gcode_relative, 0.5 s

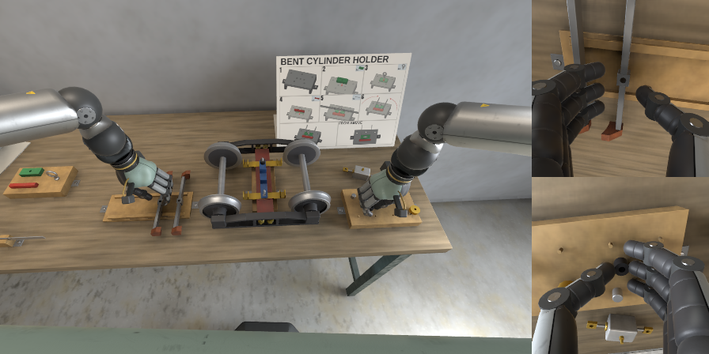R 491 -296 43, 0 6 -100, -6 100 6, 12, tips 0 -14 144, 23 13 146, 0 16 147, -23 14 146. L 500 320 63, 1 -12 -99, -7 99 -12, 32, tips 0 25 145, 23 -24 146, 0 -24 147, -23 -24 146. Base. Head 1 54. Camera 128 2 677, 58 1 -81, 2 -100 0

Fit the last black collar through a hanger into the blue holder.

T1 G91 G1 X0.0 Y0.4 Z14.1 A0.0 B0.0 C0.0 S0.0
T1 M100 (index) 0.0 -1.1 0.0
T1 M100 (middle) 0.0 -2.3 -0.1
T2 G91 G1 X0.0 Y0.0 Z0.0 A0.0 B0.0 C0.0 S32.3
